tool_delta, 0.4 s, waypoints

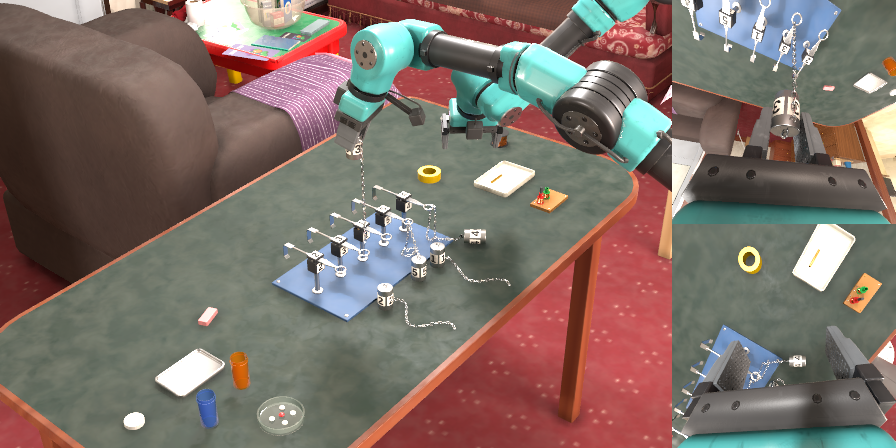R 239 941 1779, 0 90 43, 100 1 -2, 94. L -9 808 1552, -30 94 16, -46 0 -89, 29. Camera 1140, -2 54 84, 100 4 0

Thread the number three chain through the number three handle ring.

R500500500500500500500 L501503502500500500471
